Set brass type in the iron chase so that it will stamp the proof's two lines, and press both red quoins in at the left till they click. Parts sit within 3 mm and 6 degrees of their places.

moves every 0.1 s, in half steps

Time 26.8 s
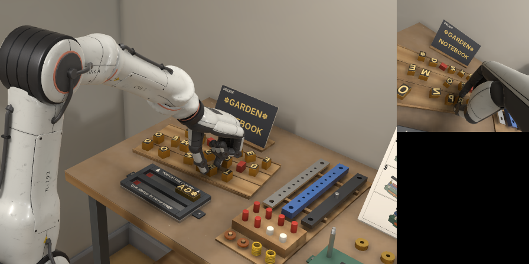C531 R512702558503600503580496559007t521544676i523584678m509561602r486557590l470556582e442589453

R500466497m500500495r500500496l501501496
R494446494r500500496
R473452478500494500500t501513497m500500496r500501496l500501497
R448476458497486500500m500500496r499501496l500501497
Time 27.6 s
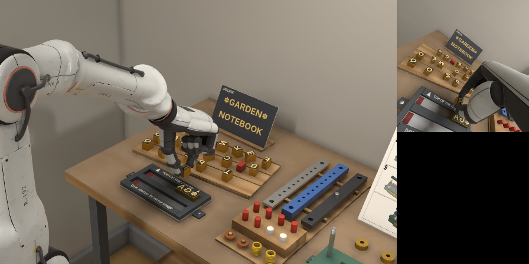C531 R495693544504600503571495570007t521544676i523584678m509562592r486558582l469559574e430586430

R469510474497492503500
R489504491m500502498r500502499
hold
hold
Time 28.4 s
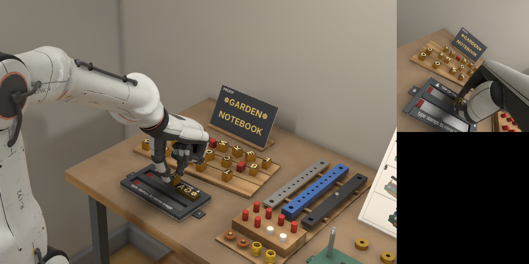C531 R490697540501600502569497572009t521544676i523584678m510564589r486560580l469559572e429586429

R500516500t502514496r499501499
R500514497
R500512497
R501506499
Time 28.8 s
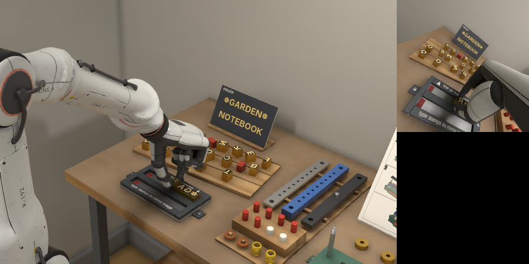C531 R490700540501600502570497572008t522544676i522584678m510564589r485561579l469559572e429586430

hold
hold
hold
R501502496t501506498i501494498
R504506493t499500500i500499500
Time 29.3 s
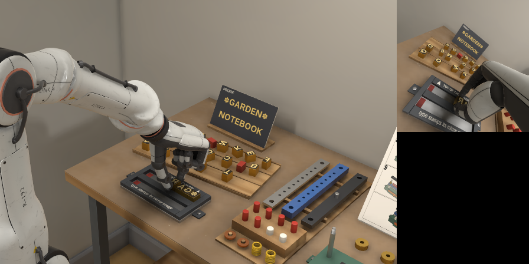C531 R490700540501600502570497572009t522544676i522584678m510564589r485561579l469559572e430586431

R506504494t500499500i500501500
Rt500498500i500501500
R501498499t500498500i500502500
R501494499t500497500i500502500
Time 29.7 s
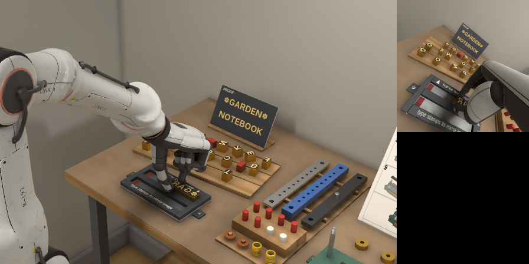C531 R491701539501600502570498572012t522542676i522587679m510564589r485561579l469559572e430586431

R501478499t500492500i499510499m500497504r500498505l501498505
R501464504t500494500m500499505l500498505
R510468533501492499500t500498500m499498511r500497510l501497508
R519482568501486499500i500502500m499501507l500499505
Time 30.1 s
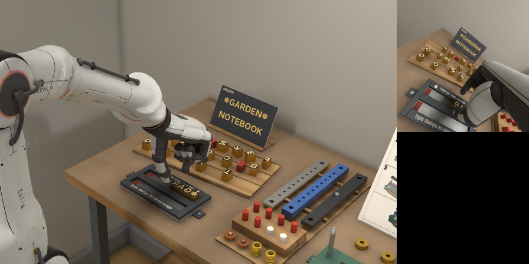C531 R491695542502600503568496573022t522536676i522596678m509562595r485558585l469557577e430586430

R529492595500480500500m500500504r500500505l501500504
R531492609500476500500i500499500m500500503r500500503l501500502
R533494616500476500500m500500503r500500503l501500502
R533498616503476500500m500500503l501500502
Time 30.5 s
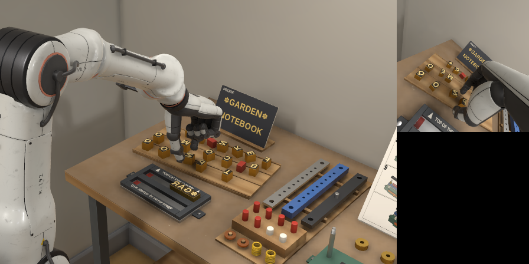C531 R497694565501600501555498583020t522537676i522597678m509562601r486558592l469556582e440588450

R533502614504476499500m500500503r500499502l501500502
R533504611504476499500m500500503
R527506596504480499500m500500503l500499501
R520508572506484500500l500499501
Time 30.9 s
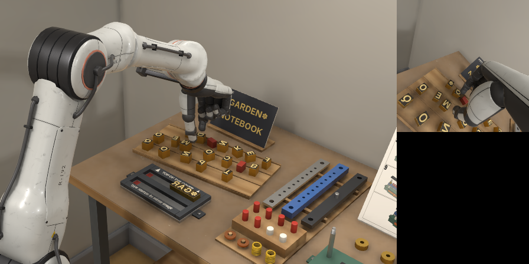C531 R504695589501600501540499592020t522537676i522596678m509562604r486557594l470556584e450596469

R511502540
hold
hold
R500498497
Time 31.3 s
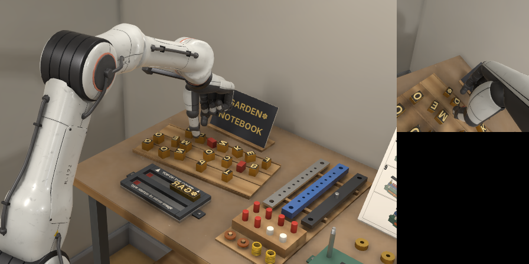C531 R505696594501600503536497593020t522537676i522596678m509562605r486557594l469555584e452598473

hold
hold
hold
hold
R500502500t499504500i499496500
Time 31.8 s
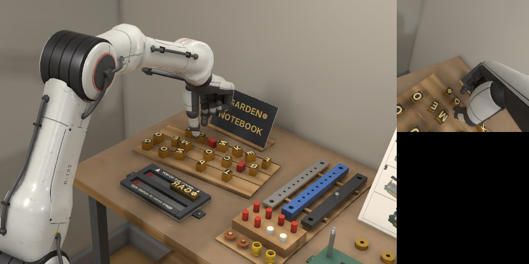C531 R505696594501600503536496593020t522537676i522596678m509562605r486557594l469555584e452598473

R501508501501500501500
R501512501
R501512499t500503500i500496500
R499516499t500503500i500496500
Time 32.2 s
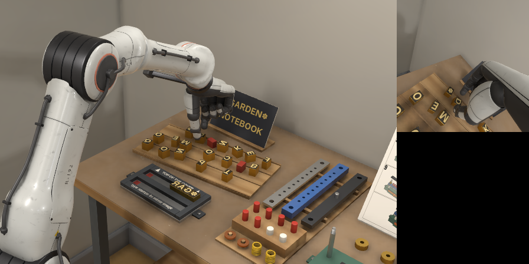C531 R505699595500600504536496593014t521542676i521593678m509562605r486557594l469555584e453599474

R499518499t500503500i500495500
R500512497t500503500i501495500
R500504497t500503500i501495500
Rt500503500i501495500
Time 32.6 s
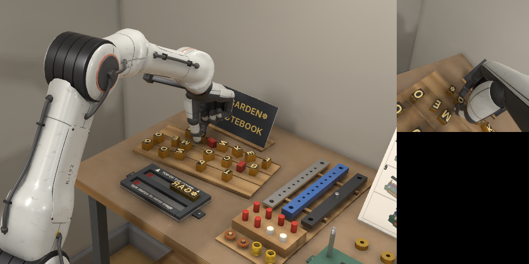C531 R505702595500600504537496593007t521545676i522586678m509562605r486557594l469555584e453600475

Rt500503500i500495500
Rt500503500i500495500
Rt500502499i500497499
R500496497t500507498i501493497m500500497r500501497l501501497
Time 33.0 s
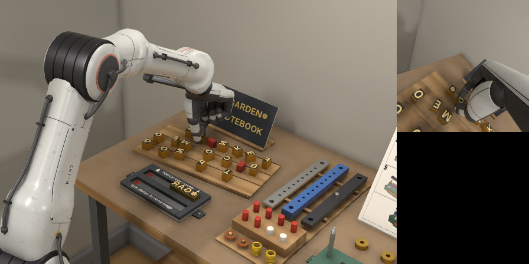C531 R505702595500600504537496593005t521546677i522583679m509562605r486557594l469555584e453600475

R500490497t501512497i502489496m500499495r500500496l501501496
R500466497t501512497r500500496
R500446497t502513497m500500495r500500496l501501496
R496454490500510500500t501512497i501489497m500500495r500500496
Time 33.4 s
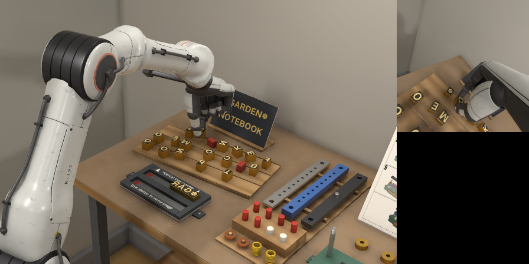C531 R505698595500600504536496593003t521548676i523583678m509561601r486557590l470556581e452598473

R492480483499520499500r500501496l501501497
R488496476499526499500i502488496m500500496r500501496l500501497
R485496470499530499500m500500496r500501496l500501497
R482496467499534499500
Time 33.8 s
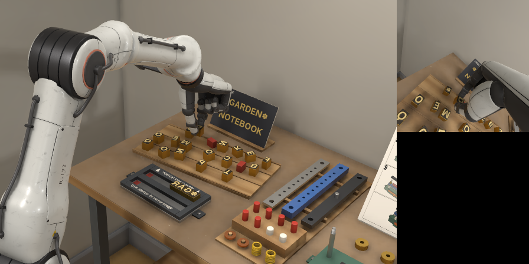C531 R503693590501600504553496585003t521548676i523582678m510562595r486558584l470558576e448595469

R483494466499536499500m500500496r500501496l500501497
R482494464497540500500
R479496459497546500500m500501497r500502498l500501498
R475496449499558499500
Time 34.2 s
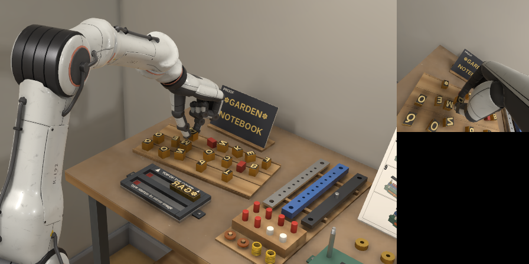C531 R500693584502600503573497568003t521548676i523582678m510562591r486558581l469559573e443593464

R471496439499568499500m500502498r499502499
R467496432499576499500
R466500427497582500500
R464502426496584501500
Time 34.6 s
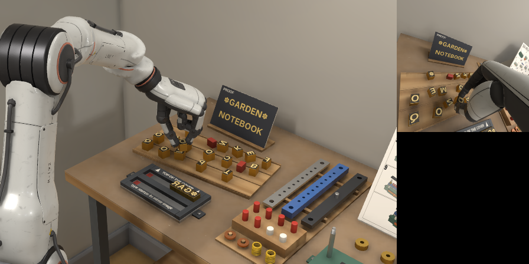C531 R493692569503600503599496514004t521548676i523582678m510564589r486560580l469559572e438591463

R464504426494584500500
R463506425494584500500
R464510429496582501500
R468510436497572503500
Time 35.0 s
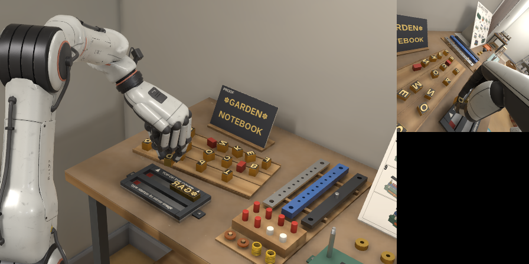C531 R486693555504600501592496460004t521548676i523582678m510564589r486560580l469559572e436593468

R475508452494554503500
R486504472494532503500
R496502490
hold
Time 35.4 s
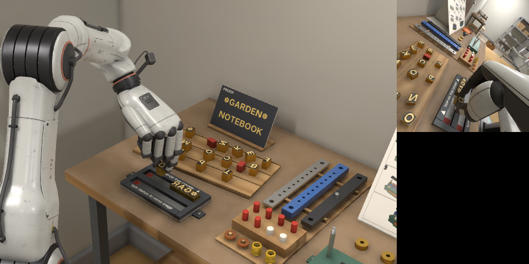C531 R482694547503600498574496432004t521548676i523582678m510564589r486560580l469559572e437595471

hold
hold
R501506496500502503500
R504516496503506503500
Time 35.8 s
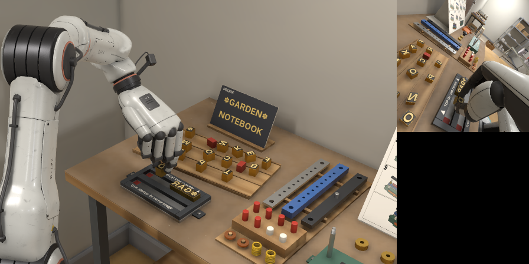C531 R482695546502600498573497432004t521548676i523582678m510564589r486560580l469559572e437595471

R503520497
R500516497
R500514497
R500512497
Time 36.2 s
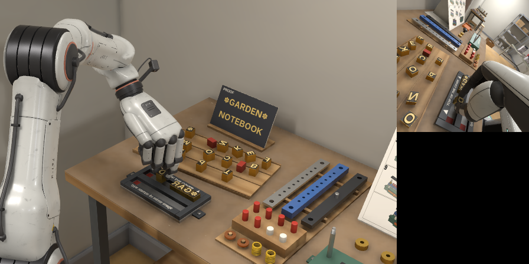C531 R482699546502600499572498431004t521548676i523582678m510564589r486560580l469559572e438596473

R500506497
hold
hold
R500500497t501506498i501495498
R501504499t499500500i500499500
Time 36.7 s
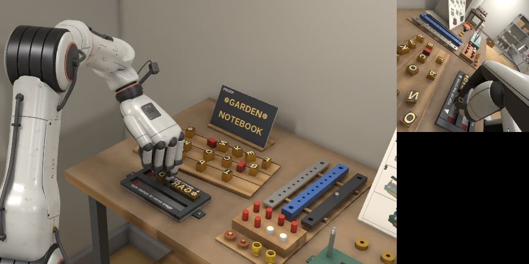C531 R482701546502600499572498431004t521548676i523582678m510564589r486560580l469559572e438596473

Rt500499500i500501500
Rt500498500i500501500
R500494497t501498500i500502500
R500490497t500498500i499503500
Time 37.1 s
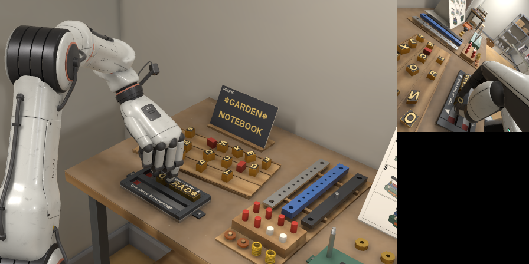C531 R482701547502600499572498431008t521545677i523585678m510564589r486560580l469559572e438596473

R499476499t500492500i499509500m500498506r500499502l501498503
R501464501500496500500i499510500m500499506r500497509l500498504
R517470514499476499500m499498511l501497508
R534484532499452499500m499500506r500499505l500499505
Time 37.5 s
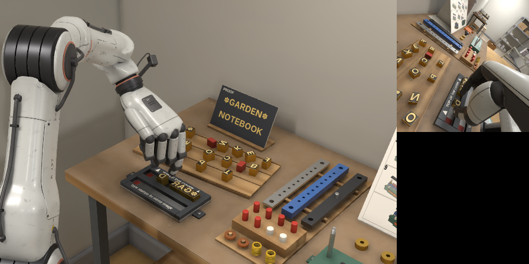C531 R484696548502600498577497436019t521538677i522595678m510562596r486557587l469557577e437595471

R546492544499434499500m499501506r500500503
R555492550501422499500m500500503r500500503l501500502
R559492554501416499500m500500503l501500502
R559492554503416500500m500500503r500500503l501500502
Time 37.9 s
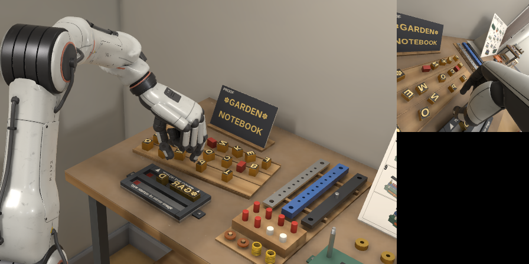C531 R495694559503600498599497487020t521537677i522596678m509562602r486557591l469556581e438593466

R557496553503418500500m500500503r500500503l500500503
R556498552504420499500m500500503
R549500547506426500500
R545500543506434500500l501499501
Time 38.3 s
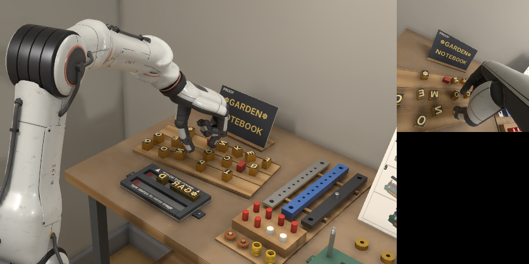C531 R506695571502600499589499545020t521537677i522596678m509562605r486557594l469556584e443592463

R539500534506446500500
R535500530506454500500
R529500524506462500500
R528502523504466499500
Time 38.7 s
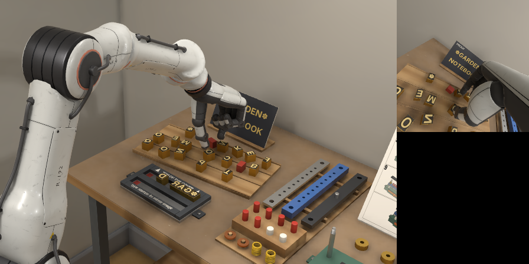C531 R513695578502600501570498572020t521537677i522596678m509562605r486557594l470555585e448594465

R525502520504468499500
R522502517503470500500
R518500516504476501500
R514502511504482501500
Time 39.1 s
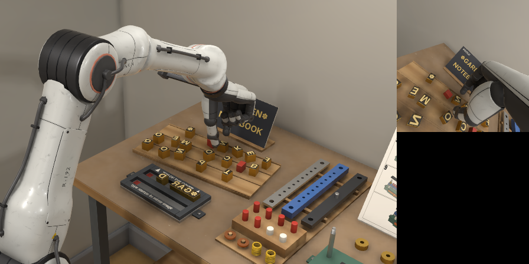C531 R518696583502600502550497587020t521537677i522596678m509562605r486557594l470555585e453596468

R507500504503490500500
hold
R499498499501500501500
hold
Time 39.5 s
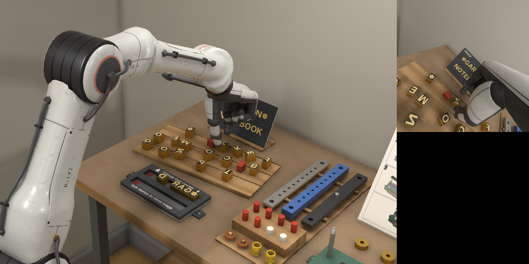C531 R519696584502600503546497589020t521537677i522596678m509562605r486557594l470555585e455597469

R501498499
hold
hold
hold
R500502500t501505500i500494500
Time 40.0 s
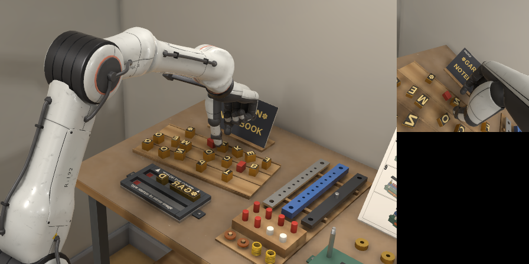C531 R520696584501600503546497589020t521537677i522596678m509562605r486557594l470555585e455597469

R500508503501502501500
R500512503t500505500i500494500
R500514500t500504500i500494500
R500516497t500504500i500494500
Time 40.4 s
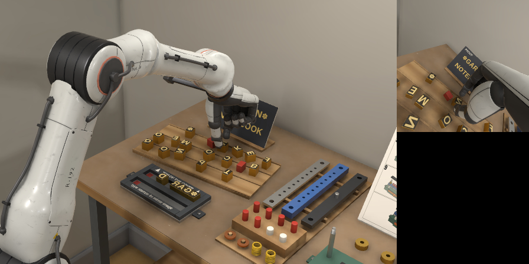C531 R520699585501600503547497588010t521543677i522588679m509562605r486557594l470555585e456598470

R500518497t500504500i500494500
R500512497t500504500i501494500
R500504497t499504500i500498500
Rt500503499i501496498
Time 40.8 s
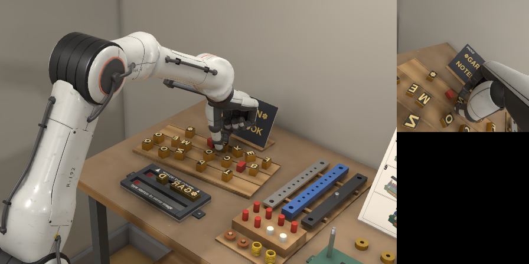C531 R520701585501600503547497588005t521546677i522584679m509562605r486557594l470555585e456598471

Rt500507498i501491497m500500496r500500497l500501497
Rt501511496i502487495r500500496l501500496
Rt501512496m500500495r500500496l501501496
R499496499t501513496i502488496m500500495r500500496l501501496
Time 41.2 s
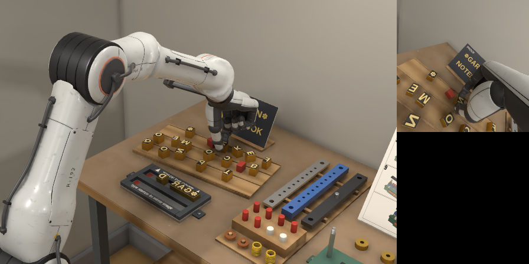C531 R520702585501600503547497588004t521546676i523582678m509562601r486557590l470556581e456599471

R499488499r500500496
R499466499m500500496r500501496l501501497
R500448497m500500496r500501496l500501497
R495456486500510500500
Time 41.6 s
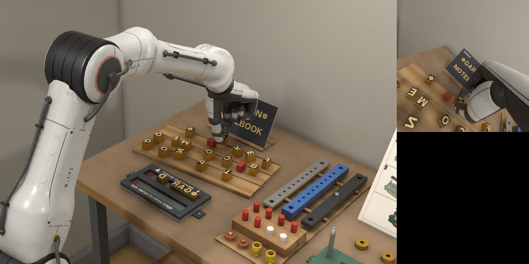C531 R520694585501600504547496588004t521547676i523582678m509563596r486558585l470558576e455597469

R490480473499520499500m500500496r500501496l500501497
R482496462499530499500t502512497m500500496r500501496l500501497
R479496456499536499500
R478494454499538499500m500501496r499502498l500501498
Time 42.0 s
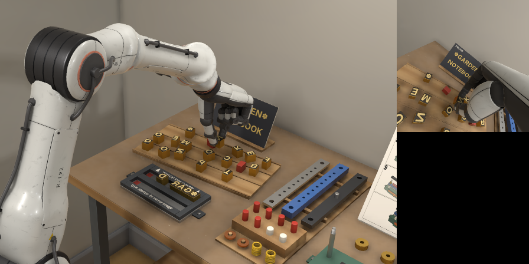C531 R516693576502600503567496574004t522547676i523582678m509563592r486559581l469559573e449593463

R479494450499540499500
R475496443497544500500
R471496436497552500500r500502499
R466496422497564500500
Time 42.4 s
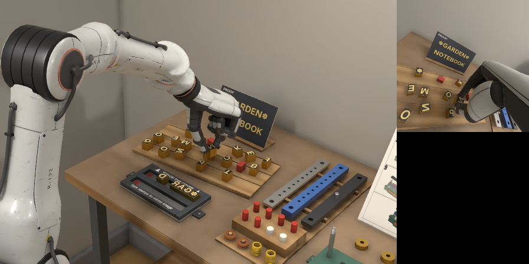C531 R510692564502600503589497546005t522547676i523583678m509564589r486561580l469560572e442590456

R460498408497578500500
R453500395497588500500
R453502392496590499500
R452506388494592500500
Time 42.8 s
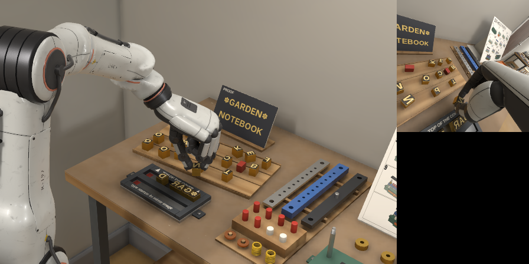C531 R501692542504600502598496483005t522547676i523582678m509564589r486561580l469560572e437588451

R452510391494592503500
R457510405494580503500
R467510423494564503500
R479506453494538503500
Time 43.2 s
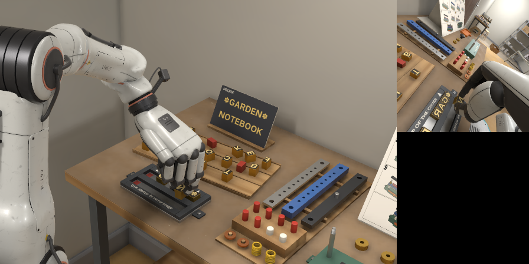C531 R493694523504600500576497435005t522547676i523583678m509564589r486561580l469560572e436588451

hold
hold
hold
R500500497
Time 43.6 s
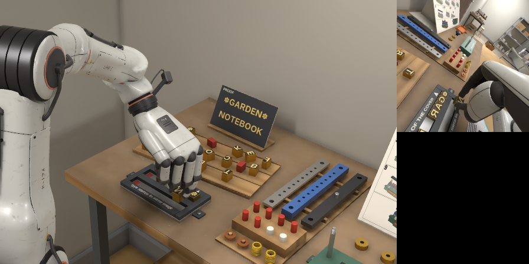C531 R493695522503600498574496433005t522547676i523582678m509564589r486561580l469560572e436588452

hold
hold
hold
R504508496503504503500
R506516494504506504500
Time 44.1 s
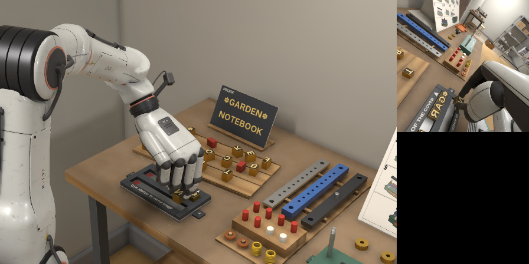C531 R493696522501600499573498431005t522547676i523582678m509564589r486561580l469560572e437588452

R504518496
R501516499
R500514497
R500512497
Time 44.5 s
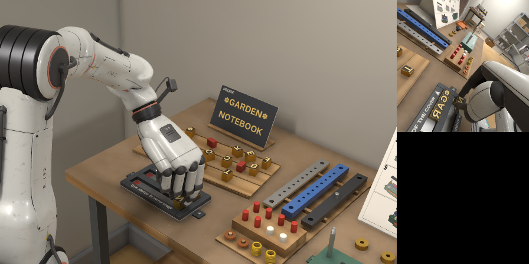C531 R493700522501600499572499431005t522547676i523582678m509564589r486561580l469560572e437589454

hold
hold
R500498500
hold
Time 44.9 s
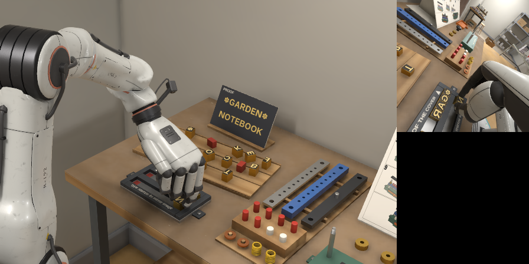C531 R493701522501600499572499431005t522547676i523582678m509564589r486561580l469560572e438589454

Rt501510498i501491498
R500502497t500503499i500497499
R500504497t500499500i500501500
Rt500498500
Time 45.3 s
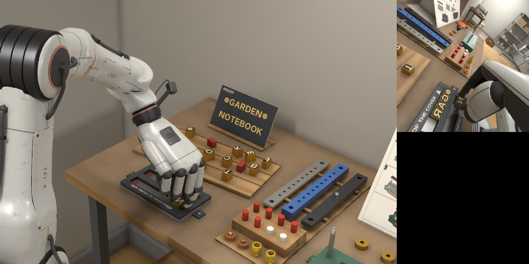C531 R493701522501600499572499431007t522545677i522583678m509564589r486561580l469560572e438589454

Rt500498500i500502500
R500498500t500498500i499503500
R500492500t500495500i499508500m500499503r500499502l500499502
R499476499t500493500i499511500r500500505
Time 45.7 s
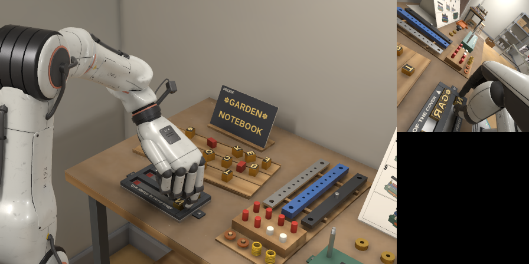C531 R493700522501600499572499431013t522541677i522589678m510563591r486561581l469559573e438589454

R501464504501496499500t500495500m500498510r500499506l501497507
R511470531500476497500m500499506r500495507l501498504
R520482564497452497500m500497507r500496506l501498507
R529490589497434497500m499498505r500498506l501499506
